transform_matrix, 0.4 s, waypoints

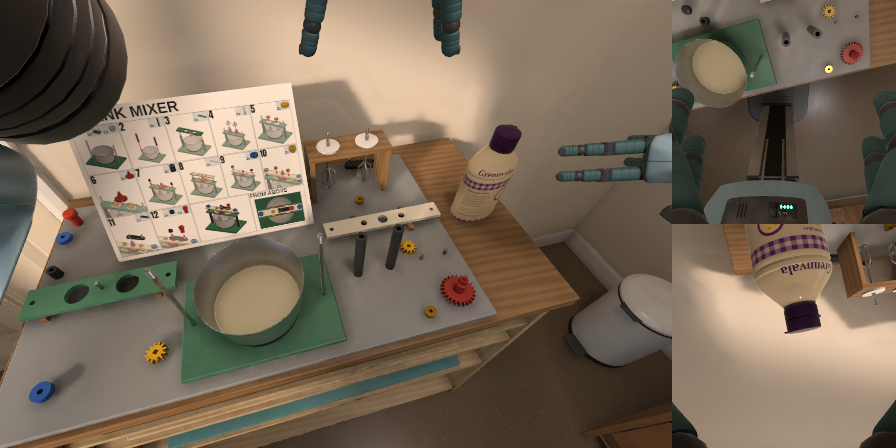R 547 -421 1100, 72 43 -55, -40 90 18, 112, tips 19 -95 113, 19 94 113, -19 94 113, -19 -94 113. L 464 -44 1314, 0 0 -100, 0 -100 0, 112, tips 19 66 131, 19 -66 131, -19 -66 131, -19 66 131. Base. Head 0 50. Camera 131 -4 1429, 64 0 -77, 0 -100 0
right matrix: -0.568 -0.400 0.719 0.547 -0.089 0.899 0.430 -0.421 -0.818 0.180 -0.546 1.100; gripper: 0.112; thumb: 0.019 -0.095 0.113; index: 0.019 0.094 0.113; middle: -0.019 0.094 0.113; ring: -0.019 -0.094 0.113
left matrix: 1.000 0.000 -0.001 0.464 0.000 -1.000 0.003 -0.044 -0.001 -0.003 -1.000 1.314; gripper: 0.112; thumb: 0.019 0.066 0.131; index: 0.019 -0.066 0.131; middle: -0.019 -0.066 0.131; ring: -0.019 0.066 0.131
base: 0.000 0.000 0.000
head: -0.001 0.872

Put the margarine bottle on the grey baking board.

right matrix: -0.313 -0.379 0.871 0.632 -0.126 0.925 0.358 -0.345 -0.941 0.002 -0.338 0.966; index: 0.019 0.095 0.113; middle: -0.019 0.095 0.113; ring: -0.019 -0.095 0.113
left matrix: 1.000 0.000 -0.002 0.464 0.000 -1.000 0.003 -0.044 -0.002 -0.003 -1.000 1.314
